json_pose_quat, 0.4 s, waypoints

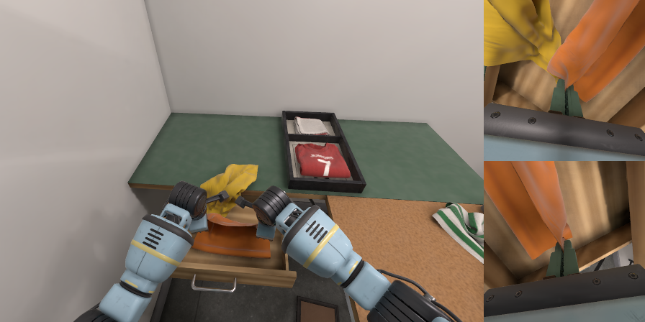R 532 -35 779, 30 1 -95, 95 -14 29, 2. L 535 168 783, 31 1 -95, -91 -27 -30, 2. Base. Head 5 42. Camera 141 7 1412, 74 6 -67, 9 -100 0
{"right": {"position": [0.532, -0.035, 0.779], "rotation": [0.097, 0.745, 0.650, 0.115], "gripper": 0.002}, "left": {"position": [0.535, 0.168, 0.783], "rotation": [0.098, -0.787, 0.597, -0.123], "gripper": 0.002}, "base": [0.000, 0.000, 0.000], "head": [0.087, 0.733]}

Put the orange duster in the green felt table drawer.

{"right": {"position": [0.510, -0.035, 0.761], "rotation": [0.096, 0.745, 0.650, 0.115], "gripper": 0.000}, "left": {"position": [0.512, 0.168, 0.764], "gripper": 0.000}, "head": [0.086, 0.730]}
